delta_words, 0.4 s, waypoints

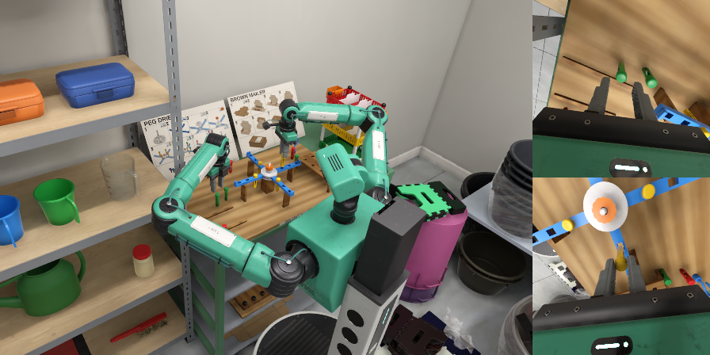R 145 974 1491, -1 100 1, -41 -1 91, 17. L -124 1044 1322, 1 100 2, 60 -2 80, 33. Base. Camera 1166, 4 60 80, 100 -7 0

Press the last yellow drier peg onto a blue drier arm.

R down 17 tipaway 0 close 17 L right 0 B500500500
